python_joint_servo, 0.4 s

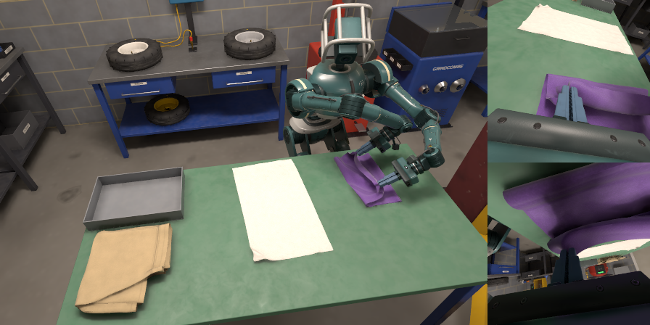R joints 112 -10 -118 89 -55 109 10, 327 -44 892, -19 -74 -65, 97 -25 -1, 2. L joints 73 15 -70 65 -61 67 -66, 519 -84 894, -21 -82 -53, -97 24 0, 3. Torso joints 287. Base. Camera 1103 -872 1823, -69 24 -69, 37 93 -5
right.servo_j([1.963, -0.182, -2.067, 1.551, -0.956, 1.904, 0.170])
right.gripper.move(0.002)
left.servo_j([1.267, 0.259, -1.215, 1.142, -1.062, 1.175, -1.145])
left.gripper.move(0.003)
torso.move(0.287)
base.move(0.000, 0.000, 0.000)

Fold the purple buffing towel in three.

right.servo_j([1.962, -0.184, -2.068, 1.549, -0.956, 1.905, 0.169])
right.gripper.move(0.005)
left.servo_j([1.266, 0.259, -1.215, 1.141, -1.062, 1.176, -1.147])
left.gripper.move(0.005)
base.move(0.001, 0.006, 0.000)
